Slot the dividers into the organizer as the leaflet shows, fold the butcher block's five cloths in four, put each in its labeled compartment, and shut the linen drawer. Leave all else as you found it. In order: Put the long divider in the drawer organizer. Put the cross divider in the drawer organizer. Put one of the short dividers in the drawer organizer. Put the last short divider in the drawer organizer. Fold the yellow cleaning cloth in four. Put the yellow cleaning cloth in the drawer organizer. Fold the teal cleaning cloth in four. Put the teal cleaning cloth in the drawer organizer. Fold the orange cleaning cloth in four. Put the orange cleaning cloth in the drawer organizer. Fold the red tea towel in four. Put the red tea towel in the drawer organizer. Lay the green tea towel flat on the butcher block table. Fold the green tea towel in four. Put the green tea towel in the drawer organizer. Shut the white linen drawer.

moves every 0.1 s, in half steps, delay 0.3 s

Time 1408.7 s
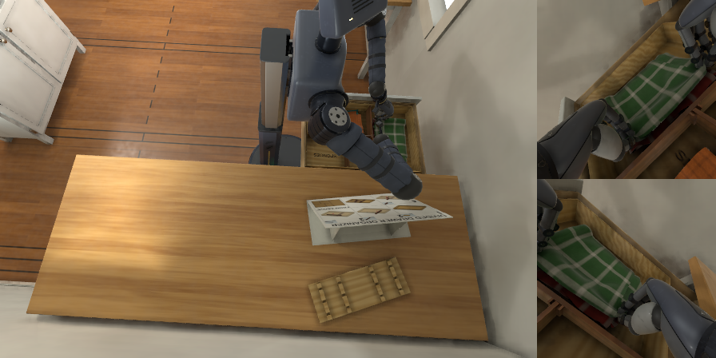C573 R650788373496600504600504503000t514539625i522551626m504550625r488547622l472549609e617692305 L653788424496600498403497525000t514464623i520451625m504449624r487453622l473451609e620699502

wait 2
Rt502516494i498490496m501498498r500502500l500501500 Lt502488496i500507497m500501499r500498500l499499501
R502500501t501505497i499501499m500506499r500508500l499507501 L502500501t501497499i501497500m500494501r500492500l498492501
R503500499t501492499i500512500m500514500r499518500l499518501 Lt501506501i501486501m500487501r499483500l499486501
Rt501487500i500516500m500515501r500515500l500518500 L503500499t500510501i500483500m500487500r500486500l500484500
R503500499t501486501i500516500m500513501r501508499l501513499 Lt500511501i500484500m500489500r501492499
Rt500492501i500508500m500506501r500506500 L503500499t500506500i500492499r501493500l501494499
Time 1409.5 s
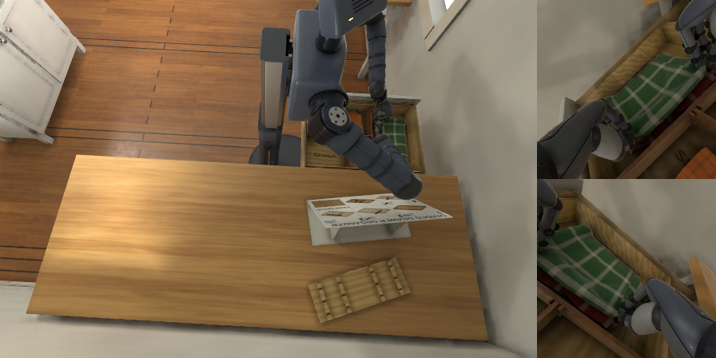C573 R651788373496600504600504503000t514539624i521552626m504553624r488551622l472553610e617692305 L653788425496600498403497525001t515463623i521449625m504446625r487448622l471446610e620699502

R502498501t500498500i500502500m500502500 Lt500502500i500497500r500495500l501496499
R503498499 L503498499
R503496499 L501496498
R500494500 L500494500i500501500e506490499
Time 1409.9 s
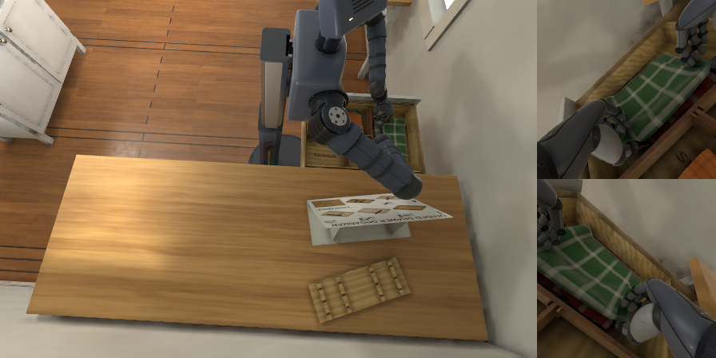C573 R651788373496600504600504503027t515526625i521568626m504568626r488565621l472569609e617692305 L654788425496600498403497525026t515474624i521433625m504433625r488435621l472433609e620699502

R500488500 L500488500
R501482498 L500480500
R502474501e505478496 L500474500
R500470500 L500470500
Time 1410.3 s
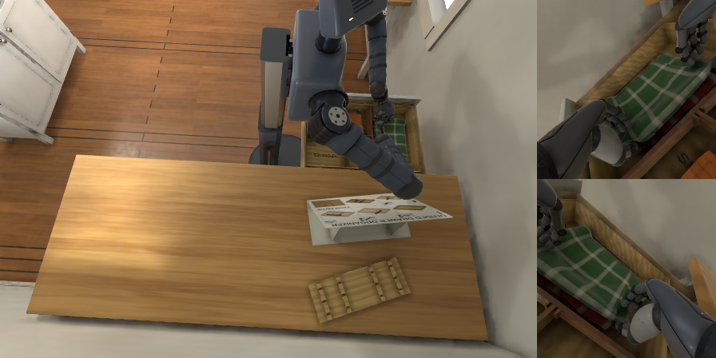C573 R651787373496600504600504503026t515526624i521568626m504568625r487567622l472570609e617692305 L654787425496600498403497525027t515474624i521432625m504432625r487432622l473430609e620698502

R500470500 L502472501
R500476500 L500476500
R500486500 L500486500
L500496500
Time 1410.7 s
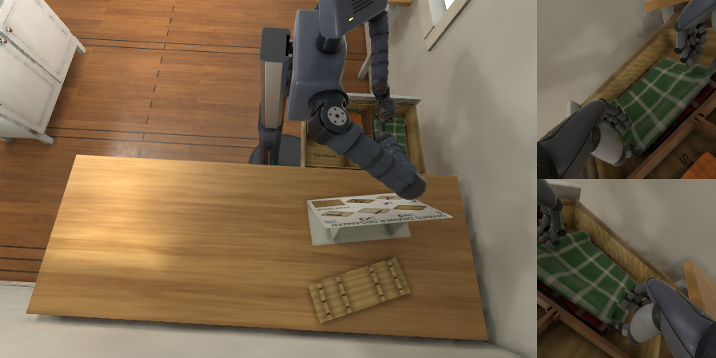C573 R652782373496600504600504503026t515526624i521568626m504568625r487567622l472570609e617688304 L654782424496600498403497526026t515474624i521433625m504432625r487432622l473430609e621695503

hold
hold
hold
R500494500t500496500i500503500m500504500r500504500l500504500 L500486500t500496500i500503500m500504500r500504500l500504500
R500486500t500488500i500512500m500512500r501511500l500512500 L500470500t500495500i500504500r500505500l500505500
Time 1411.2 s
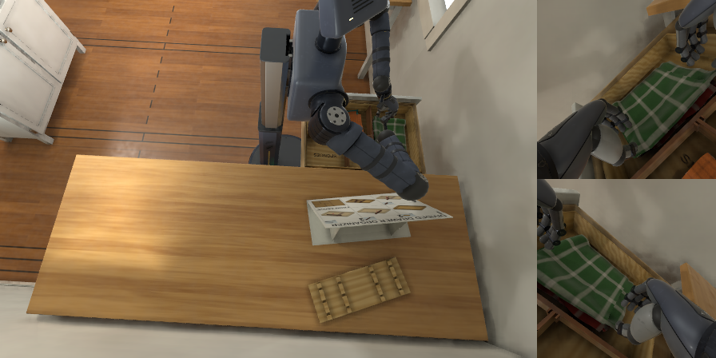C573 R652779373496600504600504503026t515526624i521568626m504568625r487567622l472570609e617686303 L654779425496600498403497525026t515474624i521433625m504432625r487432622l473430609e621694504

R500478500t500480500i500520500m500517500r501515501l500520500 L500454500i500504500m500504500r500505500l500505500
R500472500t500475500i500525500m500523500r500521501l500520498 L500444500t500496500i500504500m500505500r500505500l500505500e506464509
R502466501t500477500i500524499m500526500r500523501l501518494e503474495 L499432502500502500500t500496500i500504500r500505500l500505500e504454515
R503460499t500481499i500516499m500521500r500520499l500514494e503470495 L500426507500504500500t500496500i500504500m500505500r500505500l500505500e498452521
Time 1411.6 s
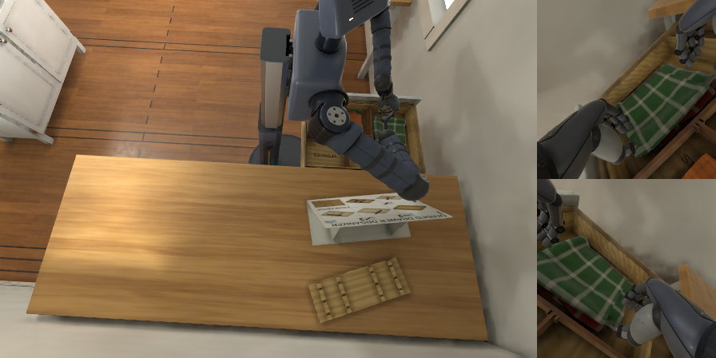C573 R652777373496600504600504503040t515520624i521575626m504575625r488574622l472578610e617685302 L654775425496600498403497525020t515470624i521436625m504436625r487436622l473434609e621692505

R503458499t500488498r500513498e500472493 L499430516498510499500t500496500i500505500m500505500
R503456499i500504499r500508499e498472492 L499440526498516496500t500499500i499500500m499500500
R503456499l499504498e498470492 L500452536498522492500t500495499i499502500m500501500
R503456499499500497500e498470492 L500464546497526491500t500498500m500501500
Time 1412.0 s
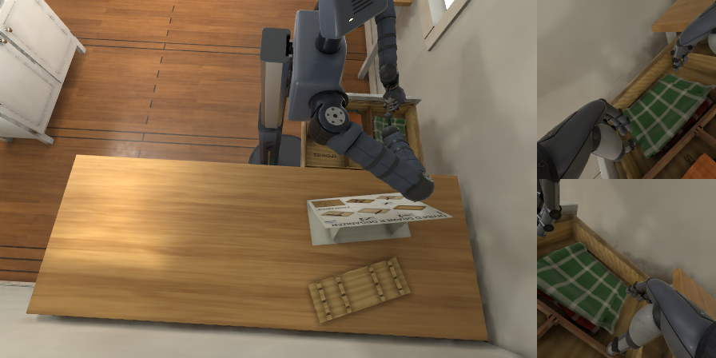C573 R652769373496600504600504503096t515491624i521603625m504604626r488601623l473599605e618681301 L654760426496600497404497528010t515466624i521441625m504441625r487442622l473440609e621684508

R504456498 L500468550497530491500t500497499
R506458494499500497500 L500470550497530491500t500494498i500504499m500503499
R508458491499500497500 L500470550497530491500t500499500i501501500m500501500
R508460491501500496500 L500472550495530489500t500496499i500503499m500501499
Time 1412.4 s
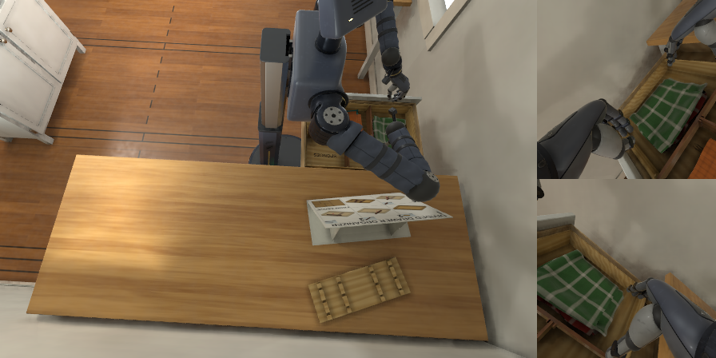C573 R653760373497600504600503503096t515488623i521605624m504606626r488607622l472604603e617674299 L654751434501600496410503543005t515462624i520443625m504443625r487443622l473441609e614676519

R511460491499500494500 L497476551495530489500t501495499i500503499m500501500
R512460489497500493500 L496480553496530492500t500503501i500499500m500499500
R512464489497500493500 L496486548494526494500m500499501
R511470488499500494500e493476493 L497492541493524496500i500498501e459488518
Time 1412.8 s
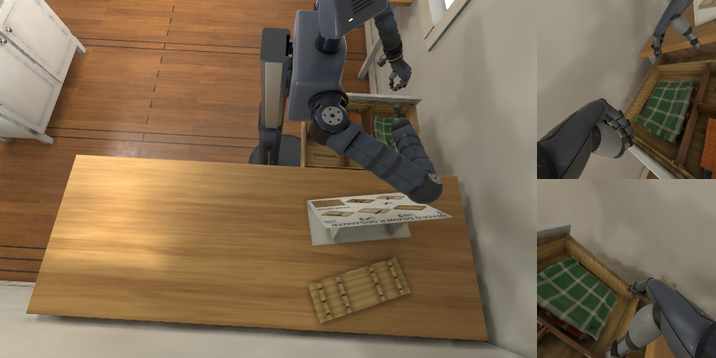C573 R655751371500600504600500503096t515488623i521605624m504606626r488607622l472604602e615669297 L655744444508599492423511562000t515459623i521446625m504445625r487443622l473441609e600670529

R509472489499502494500 L496498538495522497500e464498514
R508472491499502494500 L494500537493522496500
R508474491499500494500 L495500535493520496500
R509474489499500494500 L494498537495522497500
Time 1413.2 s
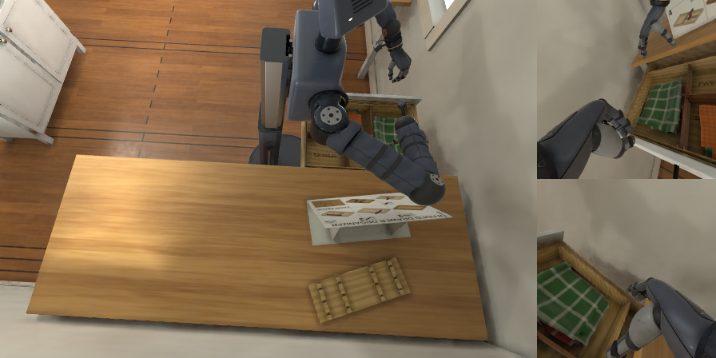C573 R657744369505600502600495503096t515488623i521605624m504606626r488607622l472604602e614665294 L654741454510598486436518575003t515462624i521444625m504444625r487443622l473441609e589665535

R511468488500500493500 L493498543493526496500
R513462487500500493500 L493498550491530496500
R513460487500500493500 L491498552491530496500
R512464489499500494500e488478489 L494498549492528494500
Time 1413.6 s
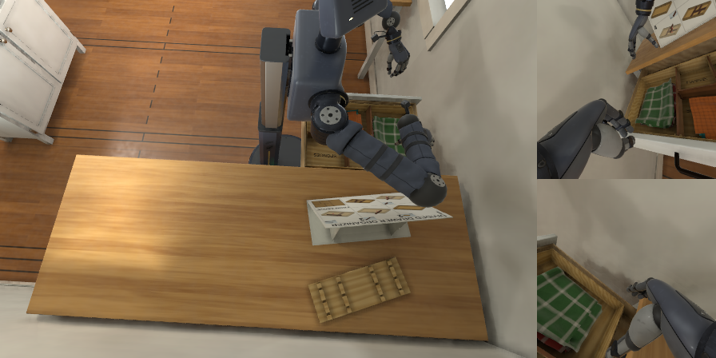C573 R659738366509600501600491502096t515488623i521605624m504606626r488607622l472604602e612662293 L653741462511597480449522583004t515462624i521444626m504444625r487443622l473441609e582667538

R509470489499502494500e492480497 L494498542492524494500
R508476491499502494500 L495498533493520496500
R506482492498500496500 L496498524495516497500
R504486493499500497500 L498498518497512498500
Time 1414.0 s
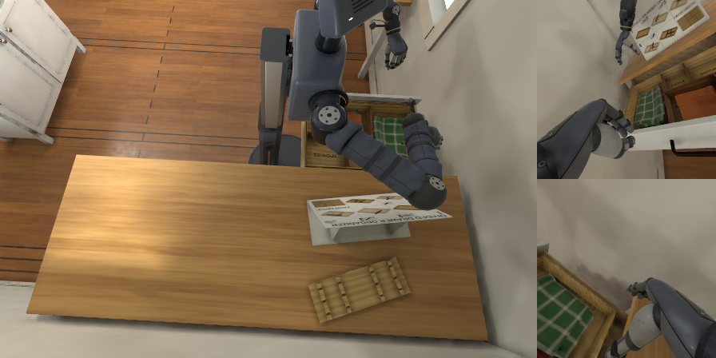C573 R662730364514599501599486502096t515488623i521605624m504606626r488607622l472604602e609658290 L651741472509595471468530590004t515462624i521444626m504444625r487443622l473441609e577670539

R503490495499500497500 L498500513497508501500
R504492498 L498502511499506502500
hold
R500498500
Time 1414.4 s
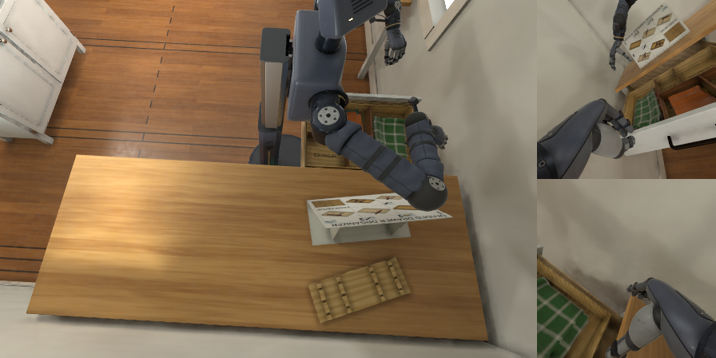C573 R664726362517599500599483501096t515488623i521605624m504606626r488607622l472604602e607656289 L650740477508594467479534592004t515462624i521444626m504444625r487443622l473441609e577671539

hold
hold
L490508501497502498500
L479518503494504498500
L468526505490504501500
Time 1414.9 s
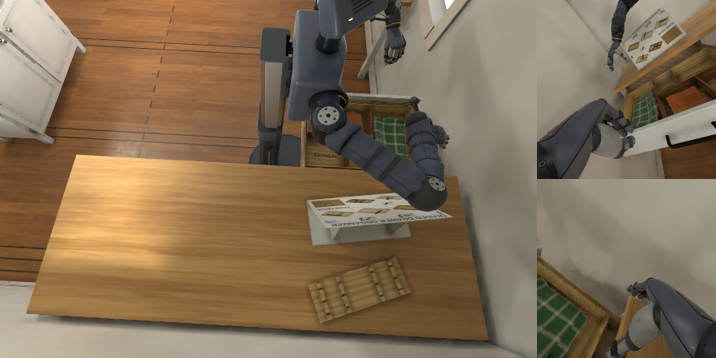C573 R664725362517598500598483502096t515488623i521605624m504606626r488607622l472604602e607655289 L650741478507594466480534592004t515462624i521444626m504444625r487443622l473441609e578671539

L462530503488504499500
L464528503488504499500
L471524500491504499500
L476522500493504500500
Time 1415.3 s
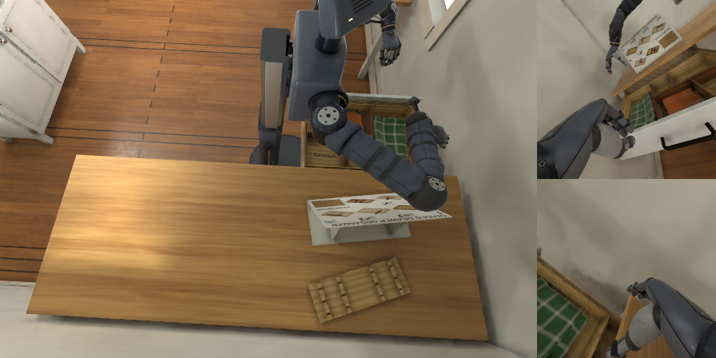C573 R664725362517599500598483502096t515488623i521605624m504606626r488607622l472604602e607655289 L645745479507592461483539590004t515462624i521444626m504444625r487443622l473441609e576672539

L477520502493504500500
L477520502491504499500
L474520502491504499500
L472520503493504500500e484528499
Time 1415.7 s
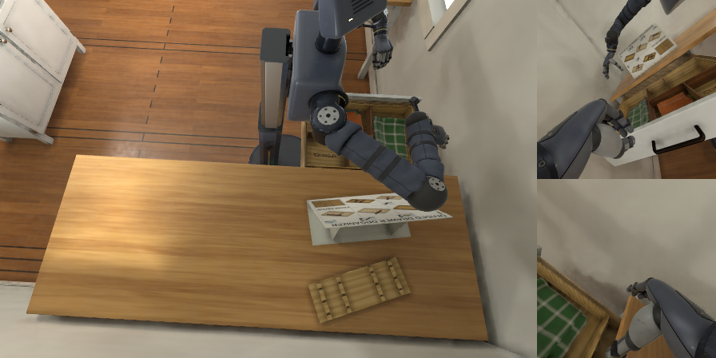C573 R664725362517599500598483502096t515488623i521605624m504606626r488607622l472604602e607655289 L639750479506589455486545588004t515462624i521444626m504444625r487443622l473441609e575673540

L474522502493504500500e484530499
L474522502493504500500e484528499
L474522502493504500500e487524498
L473522501491504499500e487522498
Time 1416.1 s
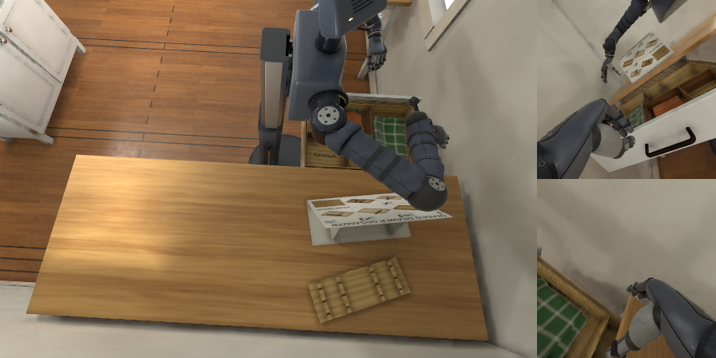C573 R664725362517599500598483502096t515488623i521605624m504606626r488607622l472604602e607655289 L634753479505586450489550586004t515462624i521444626m504444625r487443622l473441609e572677540

L457536503486506500500e482538495
L440550503481508499500e477552492
L429558505478510500500e470560487
L427562504477510499500e466574479
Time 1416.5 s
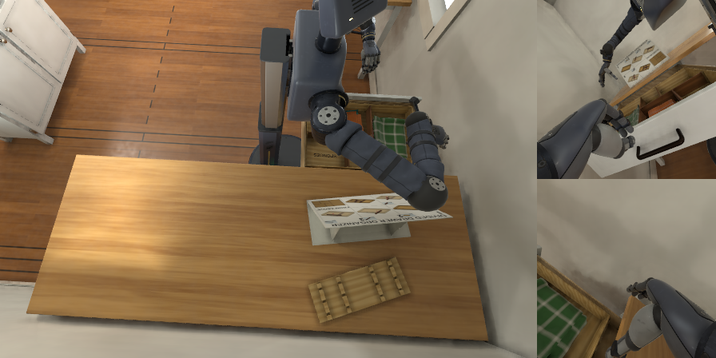C573 R664726362517599500598483502096t515488623i521605624m504606626r488607622l472604602e607655289 L628758479504583444492556582004t515462624i521444626m504444625r487443622l473441609e569683540

L426564503477512499500e461584472
L427564501477512499500e458590462
L432564493481510499500e456590454
L437564482486508500500e458584448
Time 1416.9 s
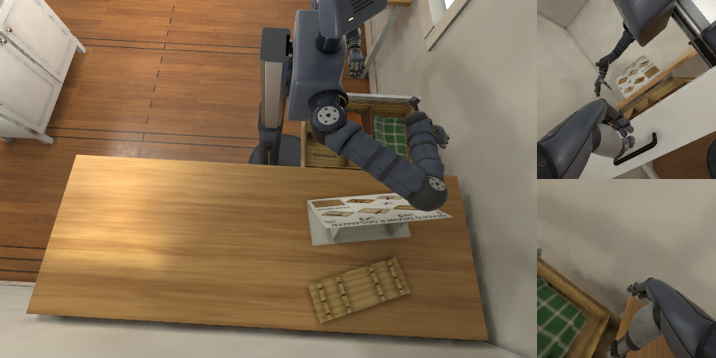C573 R664725362517599500598483502096t515488623i521605624m504606626r488607622l472604602e607655289 L613771480500572431498569572004t515462624i521444626m504444625r487443622l473441609e563696537

L448560470491506499500e466570451
L462552460496502499500e478550461
L475540459
L481532461
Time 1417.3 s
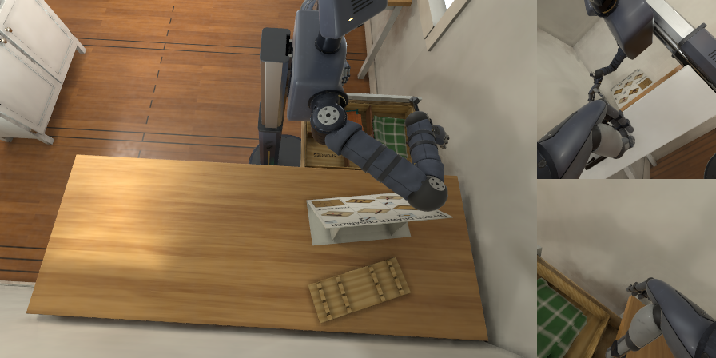C573 R664725362517598500598483502096t515488623i521605624m504606626r488607622l472604602e607655289 L599784477496562422503578562004t515462624i521444626m504444625r487443622l473441609e554714528

L486520467
L493510471
L496504473
L498500477
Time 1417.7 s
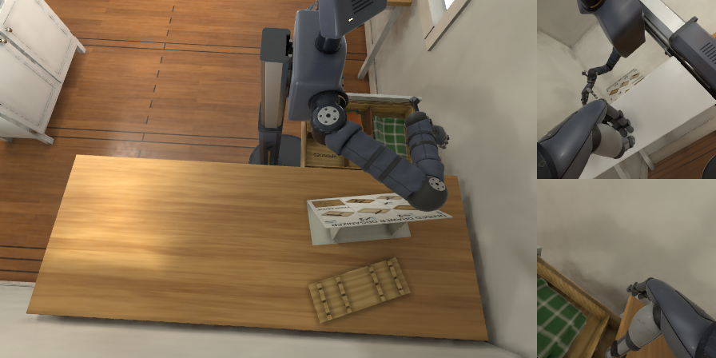C573 R664725362517599500598483502096t515488623i521605624m504606626r488607622l472604602e607655289 L593792469496561421503579561004t515462624i521444626m504444625r487443622l473441609e550723521

L500500486
hold
hold
hold
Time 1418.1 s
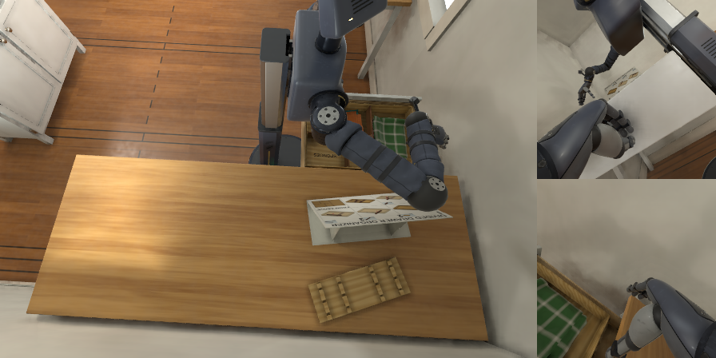C573 R664725362517599500598483502096t515488623i521605624m504606626r488607622l472604602e607655289 L592793464496562421503579562004t515462624i521444626m504444625r487443622l473441609e548724519

L499498490
L499498480
L497500472
L497500464
L496502452m499496501
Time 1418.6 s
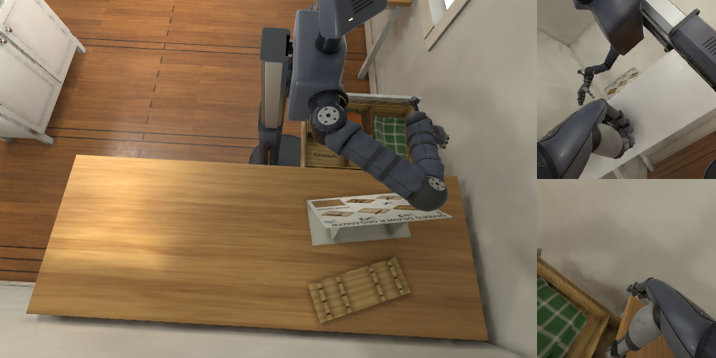C573 R664725362517599500598483502096t515488623i521605624m504606626r488607622l472604602e607655289 L592793462496562421503579562003t515462624i521444626m504444625r487443622l473441609e548724519

L496502445
L496502437m499495502e498510489
L495500432m500495502
L496500427m500494503
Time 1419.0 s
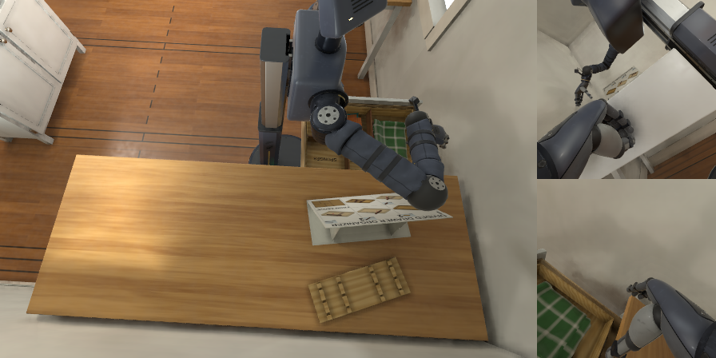C573 R664725362517599500598483502096t515488623i521605624m504606626r488607622l472604602e607655289 L592793455496561421503579561002t515462624i521444626m504447624r487443622l473441609e547726518

L496500423
L495500422m500493503
L495498422
L495498422e502520475
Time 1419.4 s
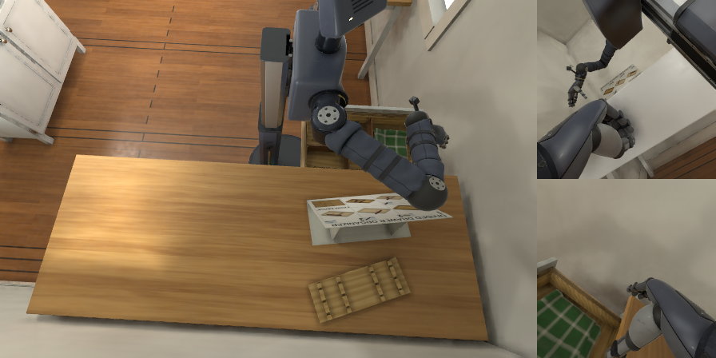C573 R664725362517599500598483502096t515488623i521605624m504606626r488607622l472604602e607655289 L591793441496562421503579561003t515462624i521444626m504446624r487443622l473441609e546728515

L495498422e505520475
L495498422m499493502
L495498422
L495498422
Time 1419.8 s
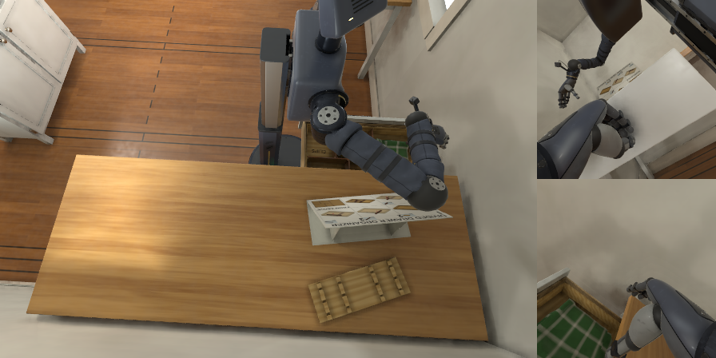C573 R664725362517599500598483502096t515488623i521605624m504606626r488607622l472604602e607655289 L591793425496562421503579562003t515462624i521444626m504445625r487443622l473441609e545733509

L496498423
L496498423e510522463
L496498423e513522463
L496500423m500493503
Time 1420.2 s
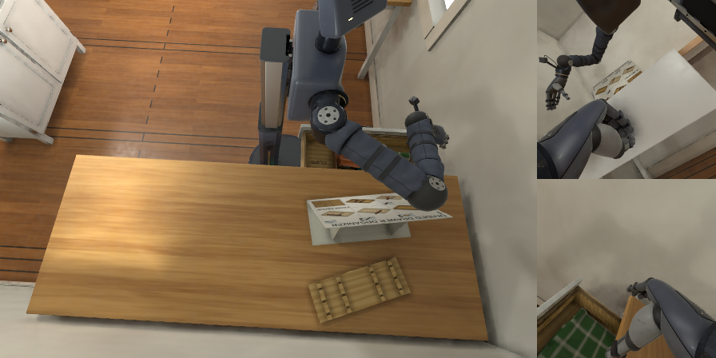C573 R664725362517599500598483502096t515488623i521605624m504606626r488607622l472604602e607655289 L589793410496562421503579562003t515462624i521444626m504444625r487443622l473441609e545737502

L496498423
L496498423
L496498423
L497498426
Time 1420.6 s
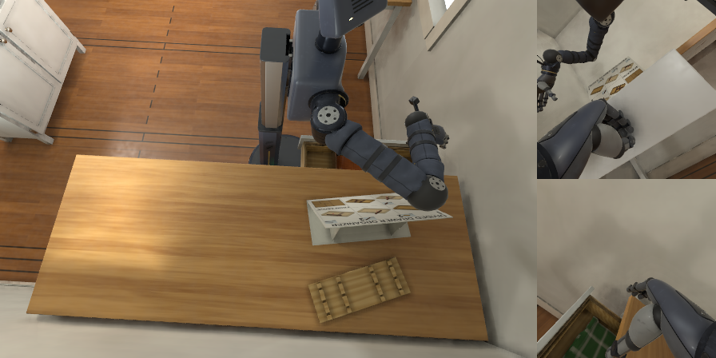C573 R664725362517599500598483502096t515488623i521605624m504606626r488607622l472604602e607655289 L589793394496562421503579561004t515462624i521444626m504443626r487443622l473441609e547742494

L495498432e515514460
L495500439m500495501
L497500447
L497500455m500496501
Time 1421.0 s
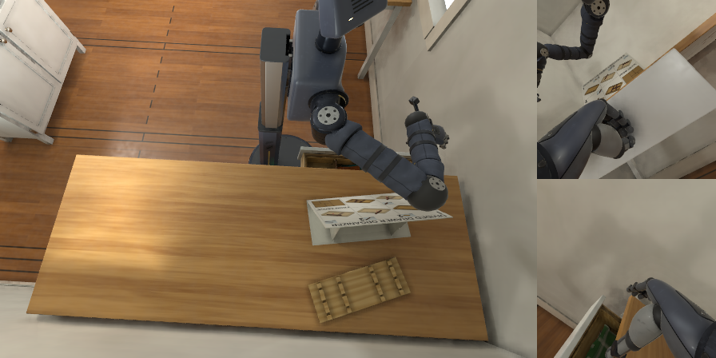C573 R664725362517599500598483502096t515488623i521605624m504606626r488607622l472604602e607655289 L588793379496562421503579561004t515462624i521444626m504443626r487443622l473441609e548746484

L498498460
L498498467
L498500474
L497500479m500496501
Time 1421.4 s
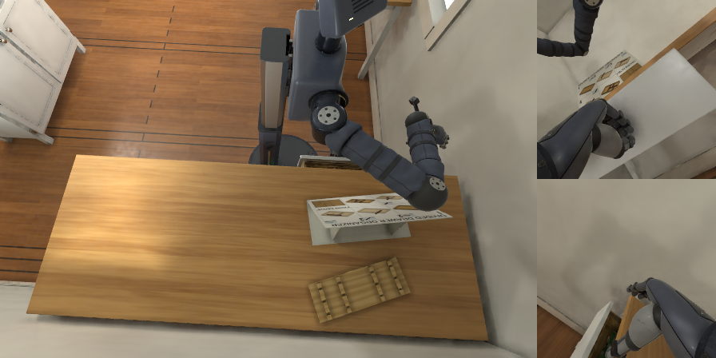C573 R664725362517599500598483502096t515488623i521605624m504606626r488607622l472604602e607655289 L587793368496562421503579561004t515462624i521444626m504443626r487443622l473441609e550748477

L499500480
L499500487
Lm499496502
Lm499497502
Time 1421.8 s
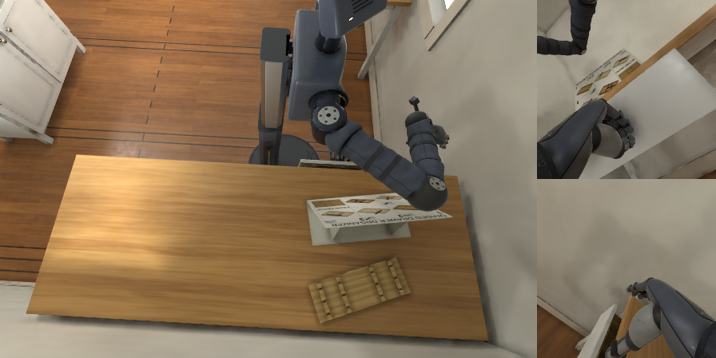C573 R664725362517599500598483502096t515488623i521605624m504606626r488607622l472604602e607655289 L587793363496561421503579561004t515462624i521444626m504443625r487443622l473441609e551749473

hold
L499502497
L501502488
L499504480m500498501
L498506470
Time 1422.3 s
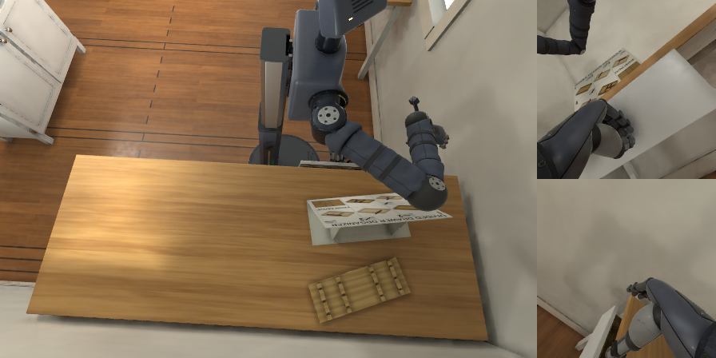C573 R664725362517598500598483502096t515488623i521605624m504606626r488607622l472604602e607655289 L587793362496561421503579561004t515462624i521444626m504443626r487443622l473441609e551749472

L498510463
L498510460m500498500
L498508463e515504471
L498508467
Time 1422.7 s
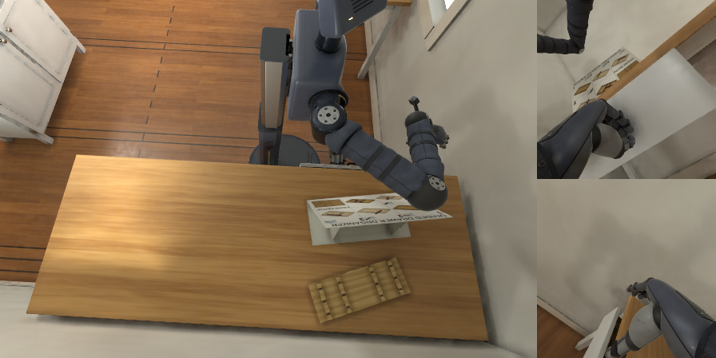C573 R664725362517598500598483502096t515488623i521605624m504606626r488607622l472604602e607655289 L587793358496561421503579561004t515462624i521444626m504443626r487443622l473441609e551750469

L498508474
L497504479
L498504484
L499504490
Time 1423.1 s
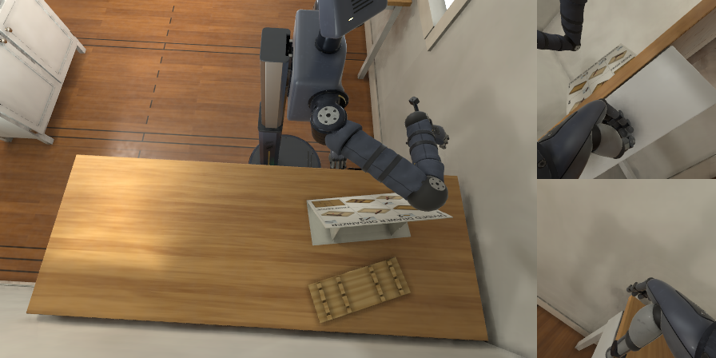C573 R664725362517599500598483502096t515488623i521605624m504606626r488607622l472604602e607655289 L587795351496561421503579561004t515462624i521444626m504444625r487443622l473441609e553750462

hold
hold
Lm500498501
hold
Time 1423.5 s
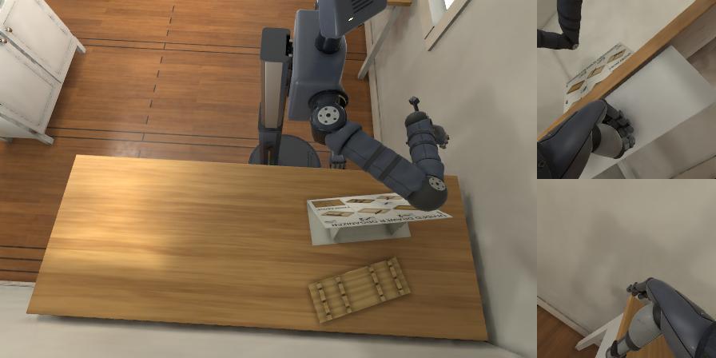C573 R664725362517598500598483502096t515488623i521605624m504606626r488607622l472604602e607655289 L586795348496561421503579561004t515462624i521444626m504443625r487443622l473441609e554750459

L500500493
L499500487
L498502484
L500504483m500495503
hold
Lm500492504
